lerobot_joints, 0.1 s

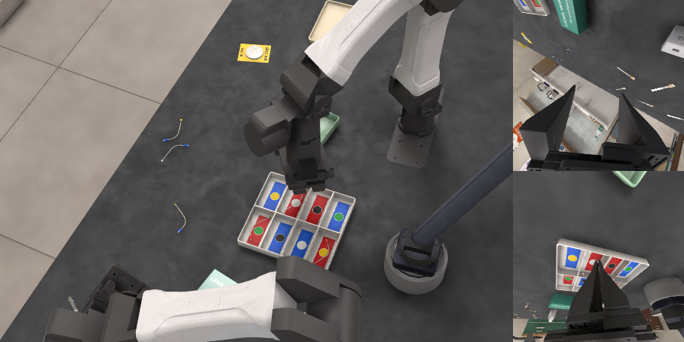R joints 51 -1 126 48 76 -64, 223 -90 31, -11 26 -96, -90 -44 -2, 3. L joints -12 -2 117 45 47 -20, 368 260 112, 40 -61 -69, 39 79 -48, 75. Camera -13 708 1282, 21 -53 -82, -95 -31 -4
{"right_j1.pos": 51.3, "right_j2.pos": -1.2, "right_j3.pos": 125.5, "right_j4.pos": 47.9, "right_j5.pos": 75.7, "right_j6.pos": -64.2, "right_grip.pos": 4, "left_j1.pos": -12.4, "left_j2.pos": -2.2, "left_j3.pos": 116.7, "left_j4.pos": 45.0, "left_j5.pos": 47.0, "left_j6.pos": -20.3, "left_grip.pos": 100}

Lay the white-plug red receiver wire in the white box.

{"right_j1.pos": 51.3, "right_j2.pos": -0.1, "right_j3.pos": 126.8, "right_j4.pos": 45.6, "right_j5.pos": 75.7, "right_j6.pos": -64.3, "right_grip.pos": 0, "left_j1.pos": -12.4, "left_j2.pos": -2.2, "left_j3.pos": 116.7, "left_j4.pos": 45.0, "left_j5.pos": 47.0, "left_j6.pos": -20.3, "left_grip.pos": 100}
